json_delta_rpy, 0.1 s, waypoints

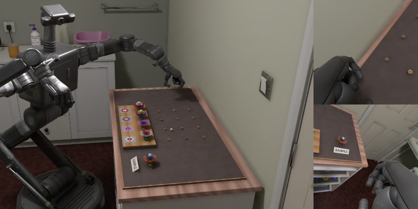R 400 -341 261, 0 0 -100, 100 0 0, 14, tips 17 27 106, 18 67 108, 6 43 74, -10 40 66, -21 39 60. L 556 396 106, 3 0 -100, -97 -23 -3, 26, tips 16 -18 106, 16 -76 108, 6 -43 74, -10 -40 66, -22 -39 60. Base. Camera 1296 -1310 893, -40 81 -43, 89 45 2

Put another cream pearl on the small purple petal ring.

{"right": {"position": {"x": 0.0, "y": -0.4, "z": -0.3}, "rotation": {"roll": -0.2, "pitch": 0.1, "yaw": -0.7}, "index": {"index_x": -0.1, "index_y": -0.1, "index_z": 0.1}, "middle": {"middle_x": 0.0, "middle_y": 0.0, "middle_z": 0.1}, "ring": {"ring_x": 0.0, "ring_y": 0.0, "ring_z": 0.1}, "little": {"little_x": 0.2, "little_y": 0.0, "little_z": 0.6}}, "left": {"position": {"x": 0.4, "y": 132.7, "z": 0.0}, "rotation": {"roll": 0.1, "pitch": 0.6, "yaw": 11.1}, "thumb": {"thumb_x": -0.1, "thumb_y": 0.2, "thumb_z": 0.0}, "index": {"index_x": -0.4, "index_y": -0.1, "index_z": 0.0}, "middle": {"middle_x": 0.0, "middle_y": 0.0, "middle_z": 0.1}, "ring": {"ring_x": -0.1, "ring_y": 0.0, "ring_z": -0.1}, "little": {"little_x": 0.3, "little_y": 0.0, "little_z": 0.1}}, "base": {"forward": 0.4, "left": -0.5, "turn_left": 0.0}}
